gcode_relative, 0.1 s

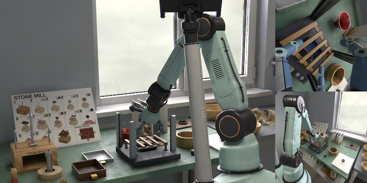R 435 106 126, 57 -6 -82, 32 -90 29, 108, tips 0 -61 146, 55 32 146, -54 31 146. Base. Camera -1037 1006 665, 85 -49 -20, -51 -86 -2

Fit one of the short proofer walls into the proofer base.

G91 G1 X6.2 Y-0.6 Z7.9 A1.9 B-1.0 C0.0 S86.8
M100 (index) -2.2 -1.3 0.0
M100 (middle) 2.5 -1.6 0.0
